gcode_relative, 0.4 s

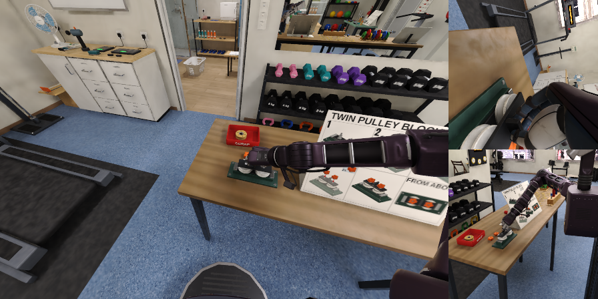R 485 -89 81, 51 -7 -86, 14 99 1, 6, tips 12 29 104, 20 47 106, 4 47 105, -9 36 47, -18 35 42. Base. Camera 131 3 525, 68 5 -73, 7 -100 0

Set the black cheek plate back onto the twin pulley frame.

G91 G1 X0.0 Y0.0 Z0.0 A0.0 B0.0 C0.0 S27.9
M100 (thumb) -0.2 -10.1 0.2
M100 (index) -0.1 10.9 0.0
M100 (middle) 0.0 9.9 0.1
M100 (ring) 0.1 -1.9 5.0
M100 (little) -0.3 -1.0 4.0
